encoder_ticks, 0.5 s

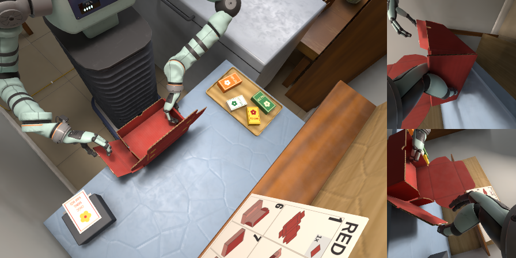R joints -10 28 9 125 75 -51 -44, 421 -283 138, 64 3 -76, 52 71 47, 49, tips 14 10 104, 18 71 105, 4 71 105. L joints 67 39 -102 106 3 -51 59, 442 28 21, 61 8 -79, -19 98 -5, 3, tips 8 -33 104, 16 -48 104, 4 -50 103. Torso joints 266. Base. Camera 727 -235 903, -22 30 -93, 65 75 9
1935,2364,2145,3473,2901,1464,1545,49,14,10,104,18,71,105,4,71,105,2809,2492,890,3256,2087,1473,2722,3,8,-33,104,16,-48,104,4,-50,103,266,0,0,2048

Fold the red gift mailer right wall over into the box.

1925,2311,2206,3379,2911,1563,1555,51,13,8,104,18,71,105,4,71,105,2792,2487,892,3239,2053,1475,2726,0,16,-64,87,17,-31,96,4,-46,101,265,0,0,2048
